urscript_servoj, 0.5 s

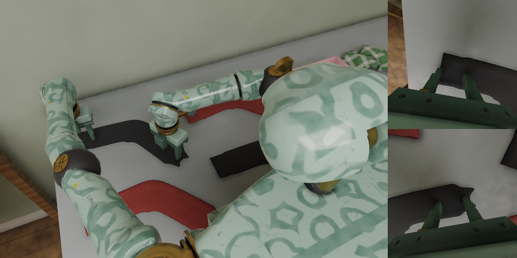R joints 99 -7 -101 68 -119 95 -69, 510 88 19, 1 0 -100, -90 -44 0, 50. L joints 89 21 -62 27 98 -107 32, 685 336 18, -1 0 -100, -10 -99 0, 50. Torso joints 224. Base. Camera 32 224 750, 56 -26 -78, -43 -90 -1
servoj([1.7281, -0.1186, -1.7596, 1.1846, -2.0751, 1.6501, -1.2101]) # right
rq_move(138) # right
servoj([1.5519, 0.3604, -1.0848, 0.4727, 1.7114, -1.8706, 0.5569]) # left
rq_move(139) # left
set_torso([0.224])
set_base([0.000, 0.000, 0.0000])

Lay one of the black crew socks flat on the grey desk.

servoj([1.7180, -0.1217, -1.7643, 1.1750, -2.0776, 1.6415, -1.2111]) # right
servoj([1.5510, 0.3460, -1.0854, 0.4396, 1.6997, -1.8495, 0.5313]) # left
